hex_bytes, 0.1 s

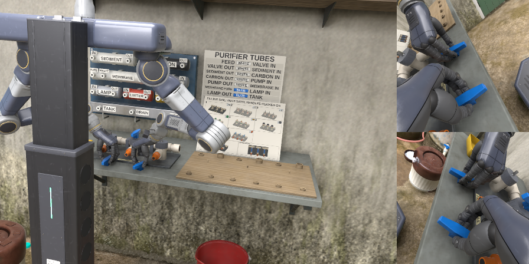R -212 556 1483, 0 100 0, -89 0 46, 17, tips 15 28 125, 24 60 126, 6 61 126, -10 40 66, -22 39 59. L -359 558 1511, 0 100 1, -99 0 12, 18, tips 15 -29 125, 24 -62 125, 6 -62 125, -10 -40 66, -21 -39 60. Base. Camera 582, 2 26 97, 100 -7 0

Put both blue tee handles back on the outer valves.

7FE8017F5800800800FEF80D87C7C67F37BF7E67FA7C47E58008007F38018017F28017FF7F5800800800FFF81377C7BF7F983F7EC7FA83F7E68008007F38068007F2800800800
